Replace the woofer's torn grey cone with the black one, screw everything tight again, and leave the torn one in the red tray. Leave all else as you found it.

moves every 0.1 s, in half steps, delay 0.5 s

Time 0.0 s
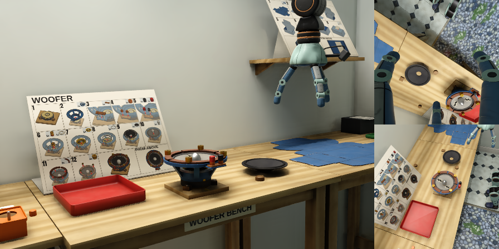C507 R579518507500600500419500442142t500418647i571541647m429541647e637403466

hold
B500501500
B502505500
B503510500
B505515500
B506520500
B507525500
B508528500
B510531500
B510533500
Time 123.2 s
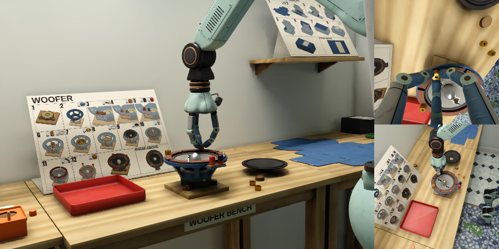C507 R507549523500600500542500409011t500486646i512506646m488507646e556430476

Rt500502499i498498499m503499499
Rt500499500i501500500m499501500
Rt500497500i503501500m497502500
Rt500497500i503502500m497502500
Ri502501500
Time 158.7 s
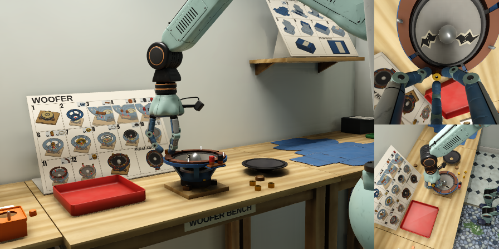C507 R484549509500600500443500418023t500480647i516510647m483510647e544436470

R500500500500604500500
R500500500500602500500
R500500500499604503500
R500500500499602503500
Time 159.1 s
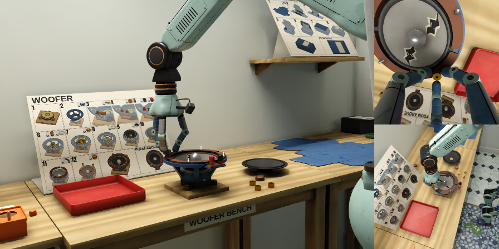C507 R484549509500600500402500482023t500480647i516510647m483510647e544436470

R500500500500602500500
R500500500500602500500
R500500500500604500500
R500500500500602500500
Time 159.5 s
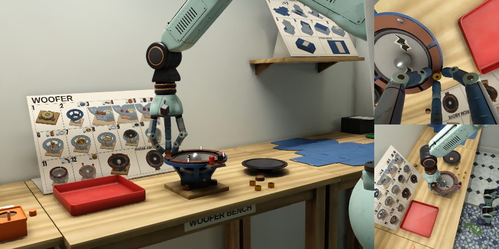C507 R484549509500600500418500557023t500480647i516510647m483510647e544436470

R500500500500604500500
R500500500501604502500
R500500500501604502500
R500500500500602500500
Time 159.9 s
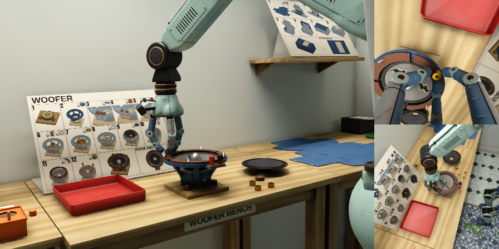C507 R484549509500600500481500598023t500480647i516510647m483510647e544436470

R500500500500602500500
R500500500500604500500
R500500500500604500500
R500500500501602502500
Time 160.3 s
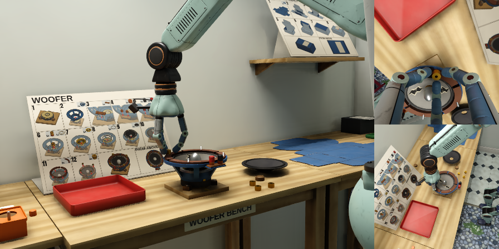C507 R484549509500600500557500582023t500480647i516510647m483510647e544436470

R500500500501598502500
R500500500500560500500
R500500500
R500500500500502500500
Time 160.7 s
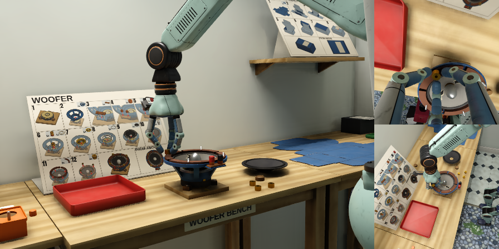C507 R484549509500600500598500518023t500480647i516510647m483510647e544436470

hold
Rt500506500i495497500m505497500
hold
Rt500506499i495497499m506497499
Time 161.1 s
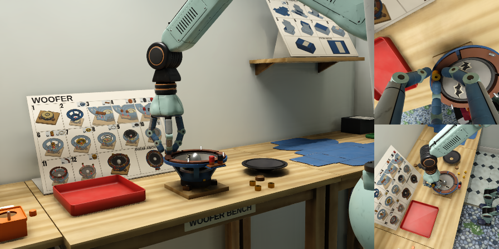C507 R484549509500600500593500463023t500480647i516510647m483510647e544436470

Rt500502499i495496499m506497499
R502500499500492500500t500502499i499499499m502499499
R502500499500456500500t500506498i495497497m506497497
R500500500500418500500t500509496i491495495m510495495
R500500500500402500500t500511495i489493494m513494493
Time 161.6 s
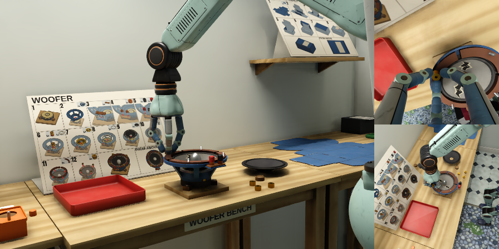C507 R484549509500600500593500463015t500484647i513508647m486508647e544436470

R500500500500396500500
R500498500500396500500
R500498500500398500500
R500500500502398499500
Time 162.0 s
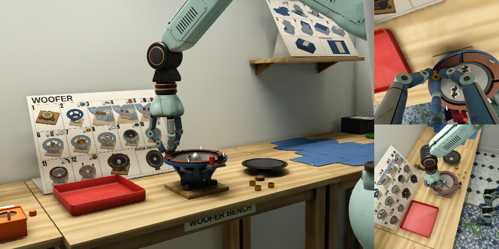C507 R484549509500600500599500485013t500485647i512507647m487507647e544435470

R500500500502398499500
R500500500499398498500
R500498500499396498500
R500498500500396500500
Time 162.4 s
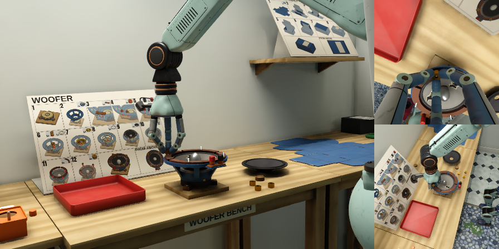C507 R484549509500600500580500559011t500486647i511507646m488507647e544435470

R500500500500396500500
R500500500500396500500
R500500500500396500500
R500498500500396500500
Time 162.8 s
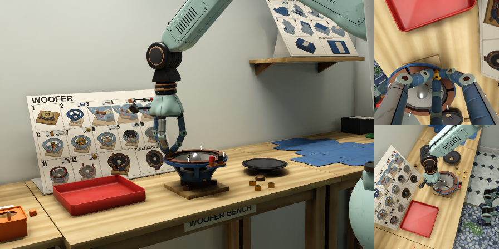C507 R484549509500600500515500599011t500486647i511507646m488507647e544436470

R500498500501398497500
R500500500502398499500
R500500500500398500500
R500498500499396498500
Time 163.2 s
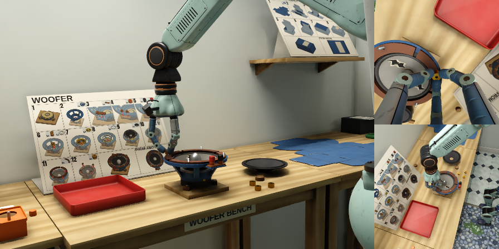C507 R484549509500600500440500580011t500486647i511507646m488507647e544436470

R500500500499396498500
R500500500500396500500
R500498500500398500500
R500498500500396500500
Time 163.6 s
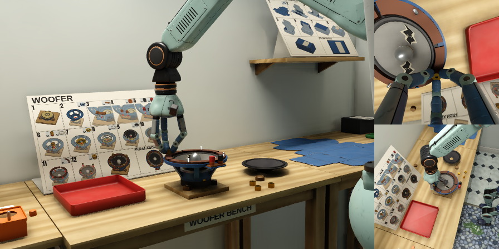C507 R484549509500600500401500516011t500486647i511507646m488507647e544435470

R500500500500396500500
R500500500502396499500
R500500500502398499500
R500498500500398500500
